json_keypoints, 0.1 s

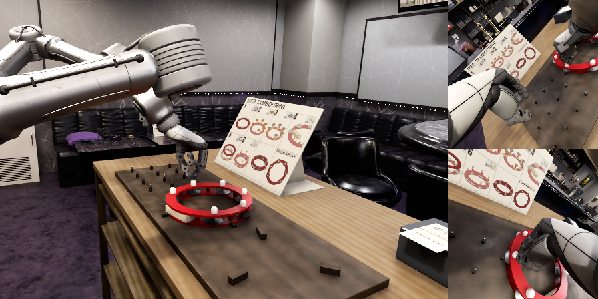R 611 46 83, 0 0 -100, 94 -34 0, 0, tips 17 41 133, 19 57 135, 7 48 74, -11 45 65. L 561 276 193, 0 0 -100, -94 34 0, 27, tips 15 -29 134, 25 -72 135, 6 -72 135, -11 -44 71. Camera 283 -794 376, 44 87 -24, 89 -45 3
{"right": {"points": [610.2, 46.3, 203.0, 601.3, 49.6, 83.0, 620.1, 42.7, 83.1], "thumb": [17.1, 41.2, 132.8], "index": [18.7, 56.6, 134.8], "middle": [6.9, 47.6, 73.6], "ring": [-10.8, 44.9, 65.0]}, "left": {"points": [561.3, 275.6, 313.0, 539.1, 283.7, 193.0, 583.3, 267.4, 193.0], "thumb": [15.0, -28.9, 134.5], "index": [25.4, -72.1, 135.0], "middle": [6.4, -72.2, 135.2], "ring": [-10.5, -43.6, 71.2]}}

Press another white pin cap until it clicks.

{"right": {"points": [584.3, 32.1, 213.1, 575.3, 35.2, 93.1, 594.1, 28.4, 93.2], "thumb": [18.1, 50.2, 130.9], "index": [19.7, 48.6, 131.8], "middle": [6.9, 47.6, 73.4], "ring": [-10.8, 44.9, 65.1]}, "left": {"points": [559.6, 274.8, 314.0, 537.6, 282.9, 194.0, 581.7, 266.7, 194.0], "thumb": [15.1, -28.9, 134.5], "middle": [6.4, -71.9, 135.1], "ring": [-10.5, -43.5, 71.0]}}
